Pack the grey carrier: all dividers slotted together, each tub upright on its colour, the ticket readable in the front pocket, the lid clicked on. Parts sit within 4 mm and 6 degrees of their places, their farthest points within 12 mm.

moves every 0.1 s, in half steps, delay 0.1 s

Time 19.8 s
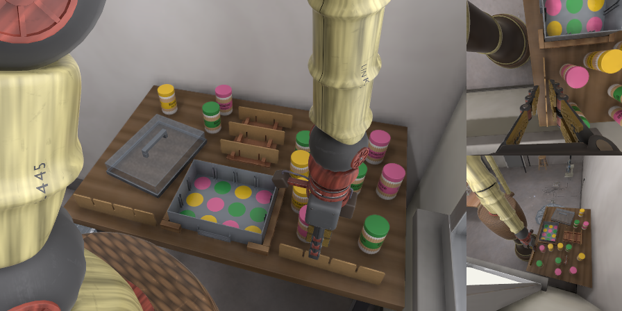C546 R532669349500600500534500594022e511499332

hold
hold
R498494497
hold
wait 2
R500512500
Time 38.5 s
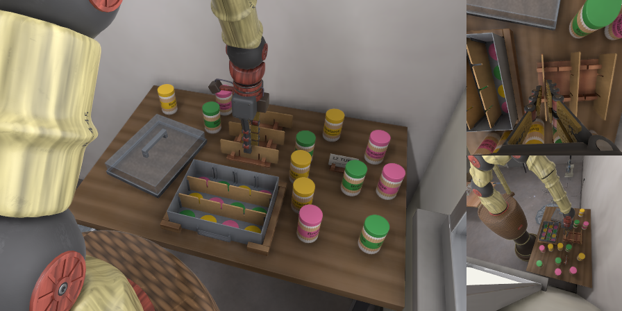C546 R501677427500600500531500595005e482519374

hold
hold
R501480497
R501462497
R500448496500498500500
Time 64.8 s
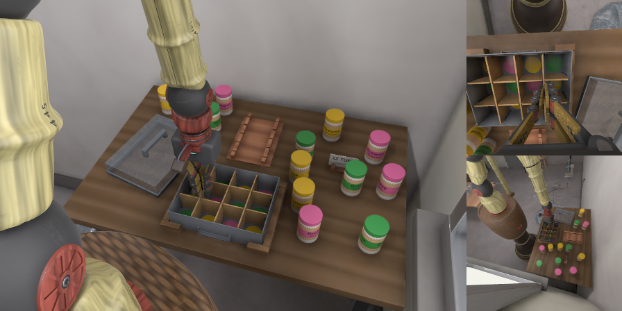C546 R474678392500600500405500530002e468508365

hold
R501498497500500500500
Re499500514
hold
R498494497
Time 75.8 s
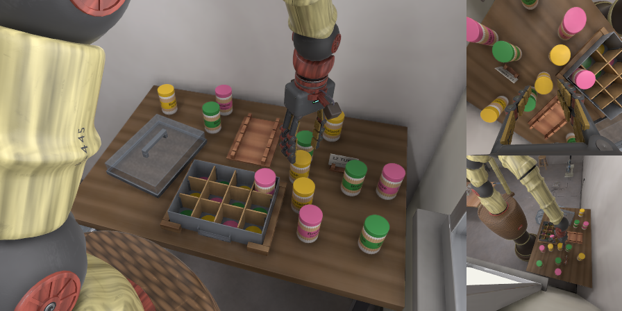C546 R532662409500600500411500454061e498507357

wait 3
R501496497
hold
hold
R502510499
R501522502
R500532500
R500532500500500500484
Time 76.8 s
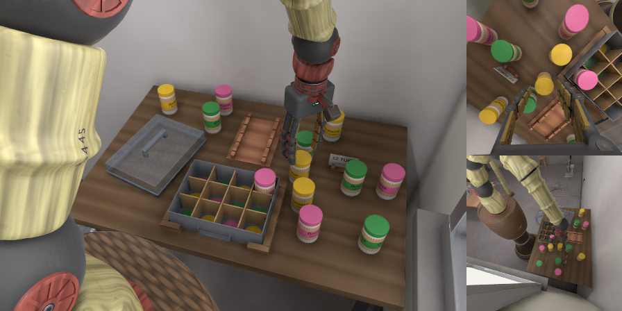C546 R532664409500600500411500454061e499509358

R501526497
R500516496
R500506496
hold
hold
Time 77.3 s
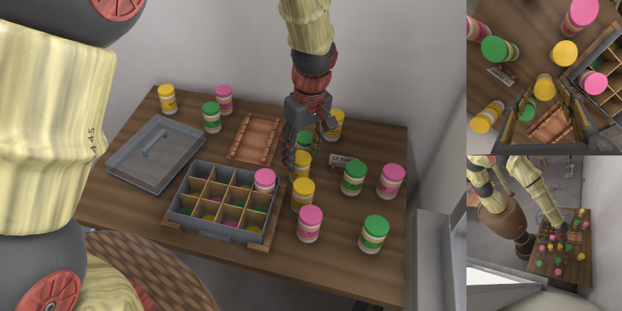C546 R532671410500600500411500454057e500514360

hold
hold
hold
R501478497
R499456498
R493424497
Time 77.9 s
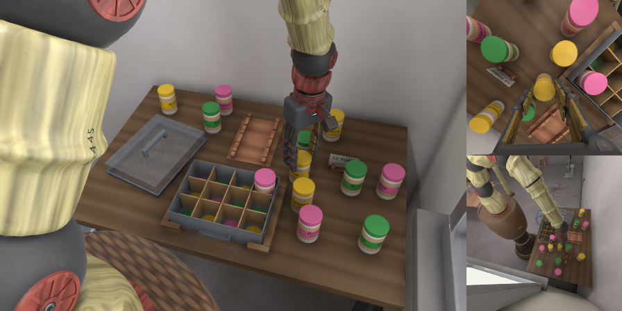C546 R532670410500600500411500454047e500513360

R482406490
R463398485
R440410478
R417438471
R402466466
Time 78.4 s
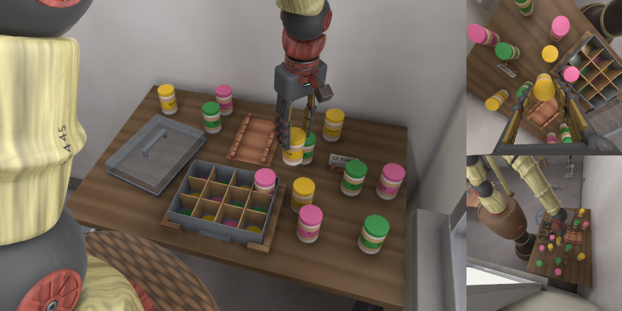C546 R524648407500600500411501454047e490496351

R395490463
R402500466
R427508472
R452512480
R478510488
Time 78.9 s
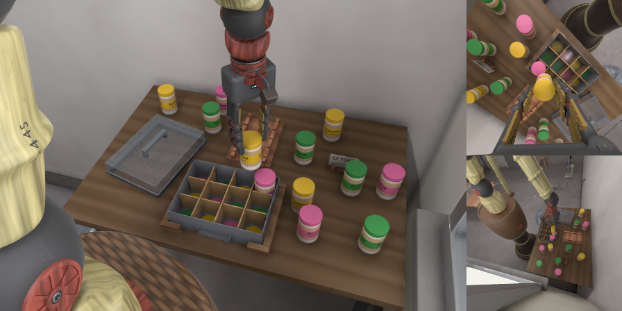C546 R500645399501600500411501454047e477488347

R493502497501500502500
hold
hold
R500496496
hold
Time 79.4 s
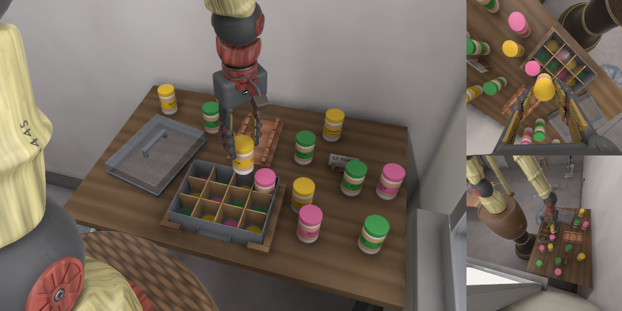C546 R497647398500600500411500454047e476488347

R500496496
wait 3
R499512498
R500530500
R499546498
R500550500
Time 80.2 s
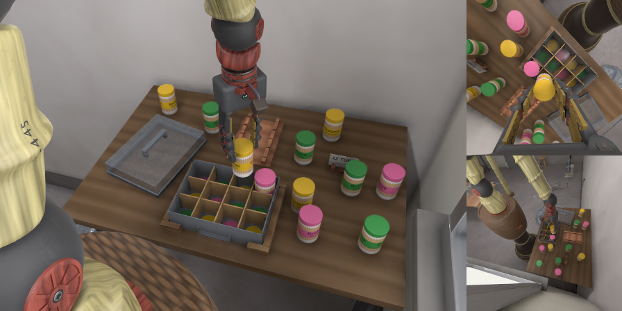C546 R497650398500600500411500454047e477490349

R500552496
R501550497
R501548497
R500544496
R501532497
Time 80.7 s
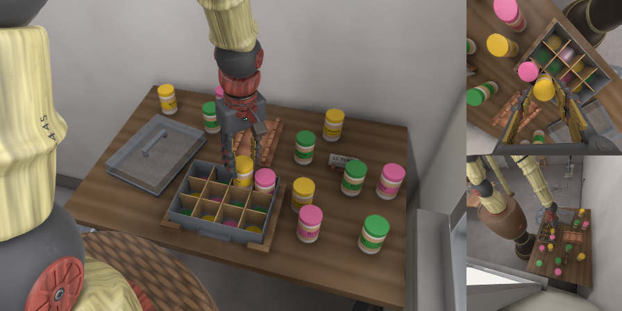C546 R497664399500600500411500454047e480500356

R501520497502500499514
R500510496
hold
R499498498
hold
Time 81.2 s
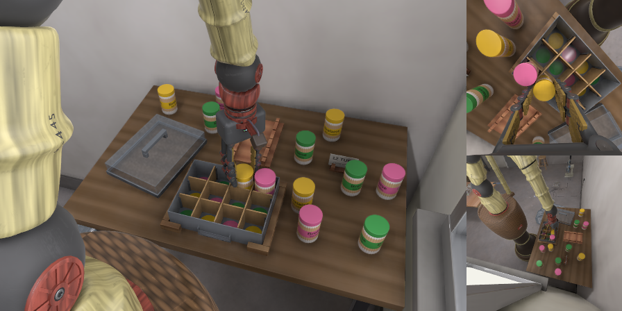C546 R497670398500600500411500454048e481504359

hold
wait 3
R501496497
hold
hold
R501480497
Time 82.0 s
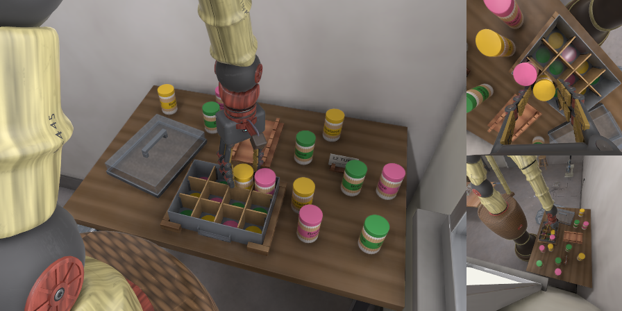C546 R497670399500600500411500454061e481504359

R501464497
R506456501
R513462506
R538474524
R561486538
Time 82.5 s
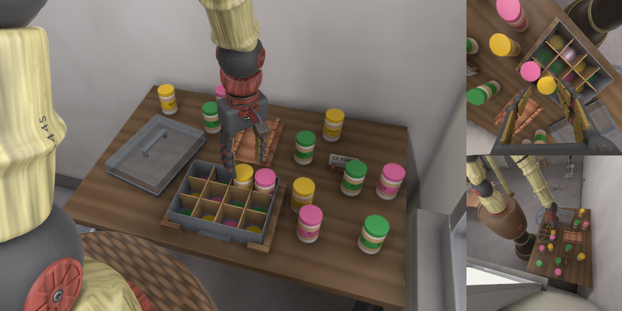C546 R499662400500600501411501454061e480499356

R578496551
R588496559
R590496560500500500500
R589494558
R586496555
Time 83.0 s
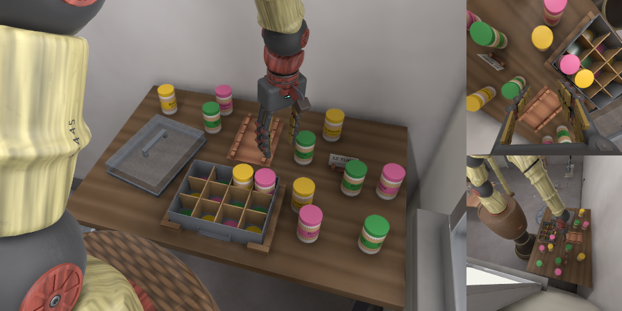C546 R520661415499600500411499454061e490506360

R580496550
R562498540
R542500526
R518500510
hold
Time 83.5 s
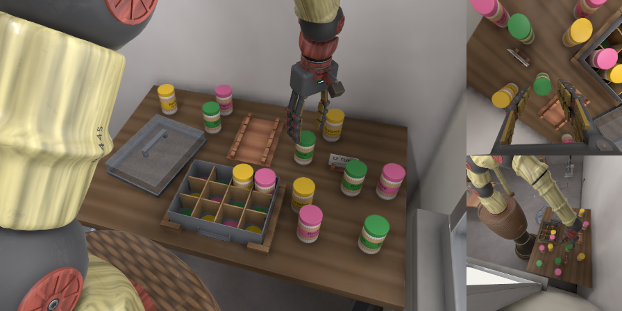C546 R537662426499600500411499454061e499515364

hold
hold
R501508502
R500522504
R499532503
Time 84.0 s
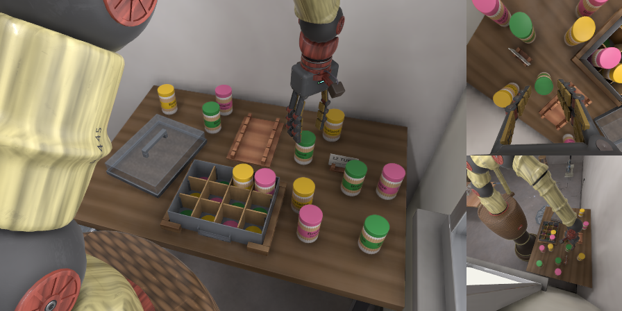C546 R537663426500600500411500454061e499516364

R500532500500500500483
R501526497
R500516496
R501504497
hold
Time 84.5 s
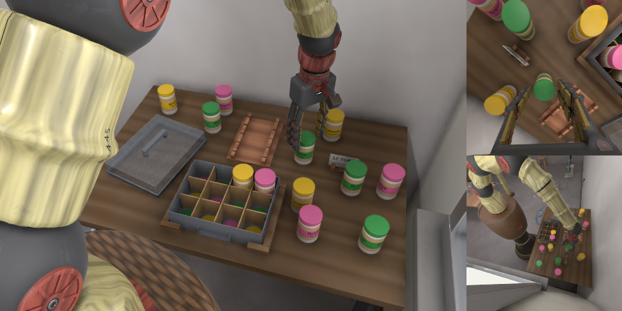C546 R537671427500600500411500454061e501522367

hold
hold
hold
hold
R501482497
R498460497
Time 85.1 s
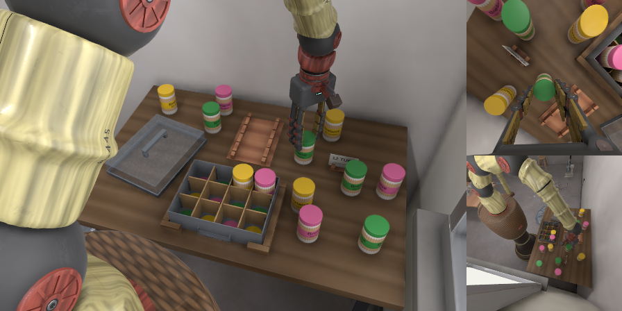C546 R537671427500600500411500454047e501522367

R491430494
R481412488
R462406481
R442416470
R422436461
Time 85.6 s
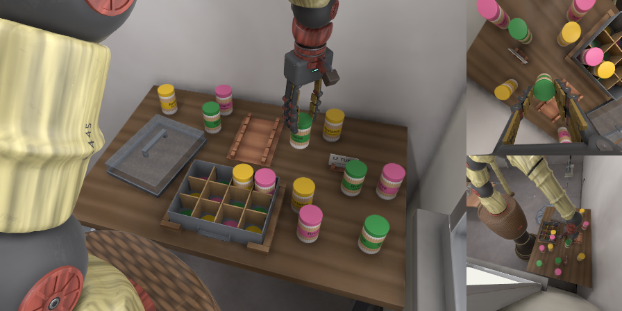C546 R531652424500600500411500454047e495508361

R412456456
R405474452
R402486452
R400496451
R402500452
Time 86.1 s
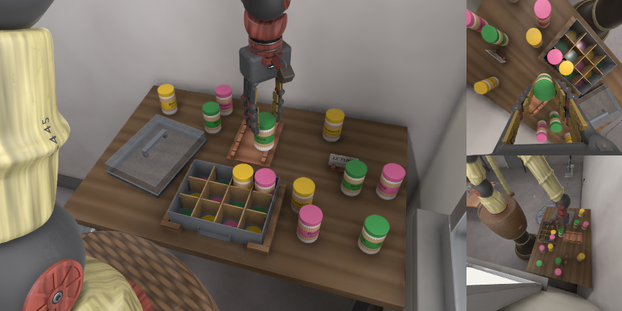C546 R507644413501600500411501454047e482493353

R405502453
R415504456
R434508465
R459508478
R481506488
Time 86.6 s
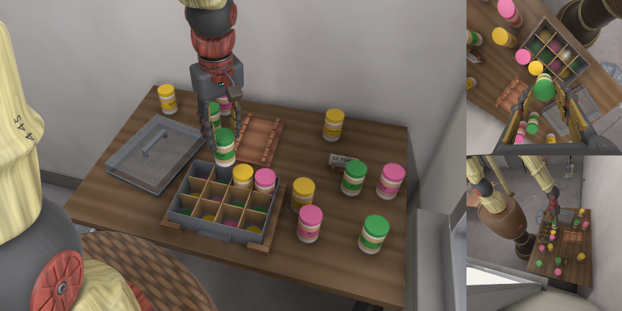C546 R485646403501600500411501454047e470488349

R495500496501500502500
hold
hold
R501510497
R502528499
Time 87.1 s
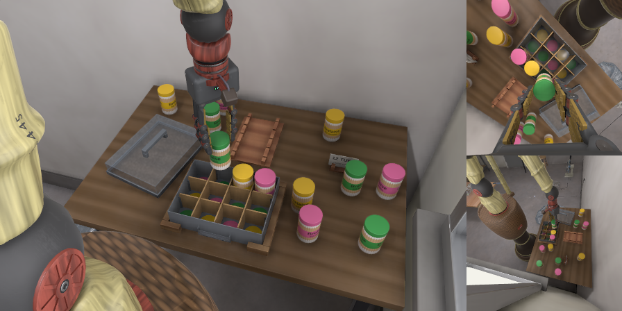C546 R484647402500600500411500454047e469488349

R502544499
R501552497
R501554497
R500552496
R500546496
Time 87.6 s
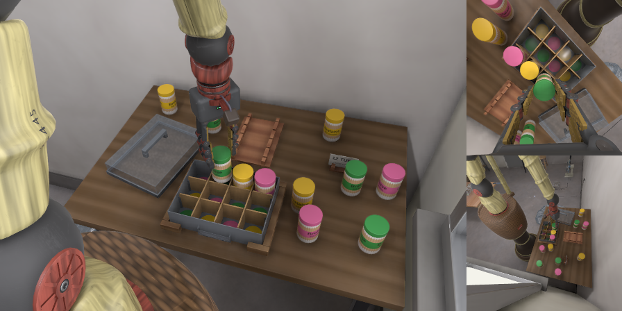C546 R484660403500600500411500454047e471496356

R498542497
R499532498
R501522497500500500514
R502508499
hold
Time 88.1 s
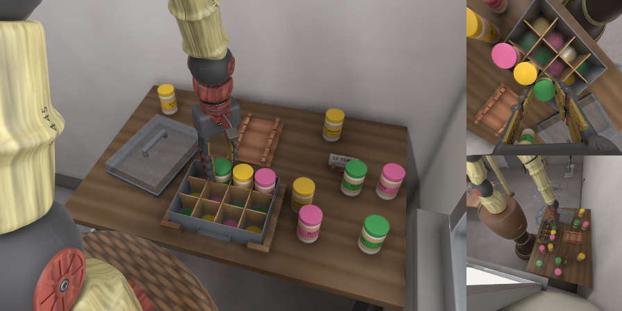C546 R484670403500600500411500454047e472504361

hold
hold
hold
hold
hold
R501478497
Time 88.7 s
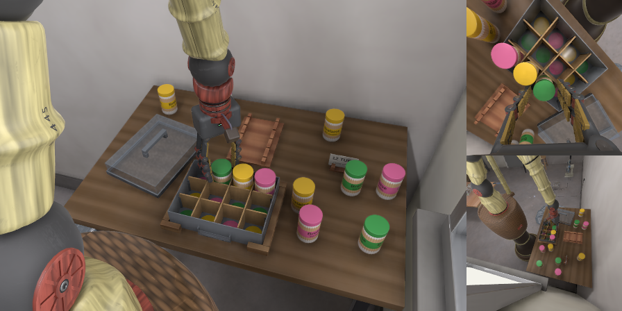C546 R484670403500600500411500454061e473504362

R501462497
R500456504
R499464514
R499476545
R500486577
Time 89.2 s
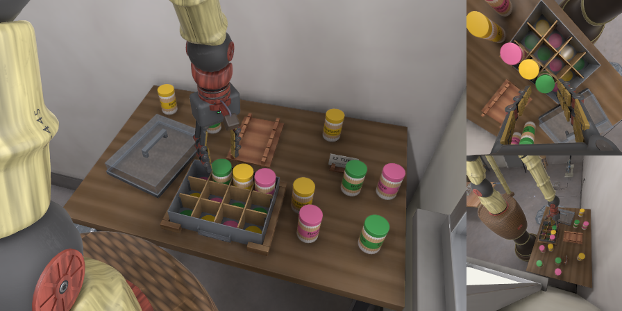C546 R484662405500600500411500454061e471499358

R501494600
R500496610
R501496612
R501494612
R500494610
